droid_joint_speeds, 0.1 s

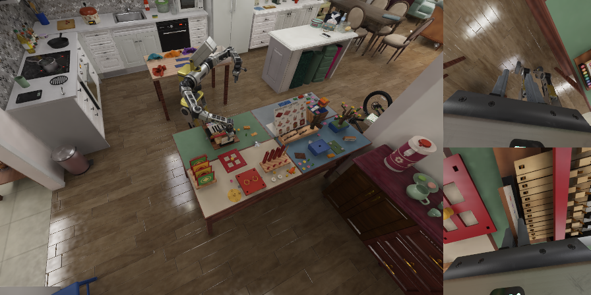R joints 79 42 -93 61 88 -76 149, 549 -333 82, -1 0 -100, -77 64 0, 5. L joints 108 68 -93 123 103 -98 56, 350 270 282, 0 1 -100, 1 -100 -1, 34. Torso joints 455. Base. Camera 935 -1360 1407, -24 55 -80, 90 44 3

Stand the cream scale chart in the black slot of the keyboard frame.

[-0.05, -0.02, 0.00, -0.03, -0.01, 0.04, -0.02, 1.00, 0.00, 0.00, 0.00, 0.00, 0.00, 0.00, 0.00, 0.69, 0.000, 0.000, 0.000, 0.00]
